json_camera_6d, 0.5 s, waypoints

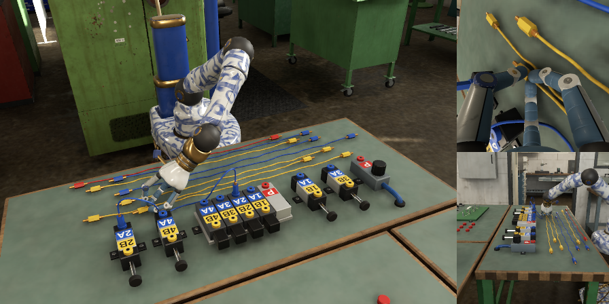R -221 149 1071, -65 75 15, 67 46 59, 7, tips 0 -17 147, 5 -1 142, -13 3 145. Base. Camera 701, -3 -85 -53
{"arm": {"position": [-0.221, 0.149, 1.071], "rotation": [-0.375, -0.478, 0.794, 0.666, 0.458, 0.589], "gripper": 0.007, "thumb": [0.000, -0.017, 0.147], "index": [0.005, -0.001, 0.142], "middle": [-0.013, 0.003, 0.145]}, "base": [0.000, 0.000, 0.000]}

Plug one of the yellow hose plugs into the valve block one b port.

{"arm": {"position": [-0.218, 0.132, 1.060], "rotation": [-0.349, -0.464, 0.815, 0.709, 0.438, 0.553], "gripper": 0.000, "thumb": [0.000, -0.016, 0.146], "index": [-0.009, -0.002, 0.133], "middle": [0.000, 0.000, 0.139]}, "base": [0.000, 0.000, 0.000]}
